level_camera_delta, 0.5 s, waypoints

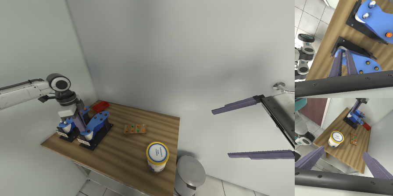R 250 271 214, -74 62 26, 3 -36 93, 128. L -339 422 354, 0 100 0, -31 0 95, 12. Base. Camera 542, 0 55 83, 100 0 0

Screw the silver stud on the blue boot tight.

R500500500 L500500500500634500497 B500500500
